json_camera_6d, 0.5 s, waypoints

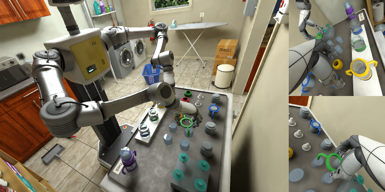R 202 126 625, 17 79 59, 99 -12 -12, 52, tips 13 16 134, 25 85 135, 6 84 135, -11 79 131. L 152 -8 840, 16 79 59, 3 -60 80, 77, tips 11 -5 134, 25 -97 135, 6 -98 136, -11 -98 131. Base. Camera 658, -16 -79 -60
{"right": {"position": [0.202, 0.126, 0.625], "rotation": [0.029, -0.599, 0.800, 0.986, -0.116, -0.123], "gripper": 0.052, "thumb": [0.013, 0.016, 0.134], "index": [0.025, 0.085, 0.135], "middle": [0.006, 0.084, 0.135], "ring": [-0.011, 0.079, 0.131]}, "left": {"position": [0.152, -0.008, 0.840], "rotation": [-0.986, 0.111, 0.121, 0.031, -0.597, 0.802], "gripper": 0.077, "thumb": [0.011, -0.005, 0.134], "index": [0.025, -0.097, 0.135], "middle": [0.006, -0.098, 0.136], "ring": [-0.011, -0.098, 0.131]}, "base": [0.000, 0.000, 0.000]}

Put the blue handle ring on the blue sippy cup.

{"right": {"position": [0.116, 0.074, 0.691], "rotation": [-0.591, -0.410, 0.695, 0.792, -0.460, 0.401], "gripper": 0.037, "thumb": [0.013, 0.027, 0.133], "index": [0.025, 0.077, 0.134], "middle": [0.006, 0.080, 0.135], "ring": [-0.011, 0.079, 0.131]}, "left": {"position": [0.270, 0.016, 0.809], "rotation": [-0.890, 0.378, -0.256, -0.425, -0.482, 0.766], "gripper": 0.072, "thumb": [0.011, -0.007, 0.134], "index": [0.024, -0.095, 0.135], "middle": [0.006, -0.095, 0.135], "ring": [-0.011, -0.096, 0.131]}, "base": [0.000, 0.000, 0.000]}
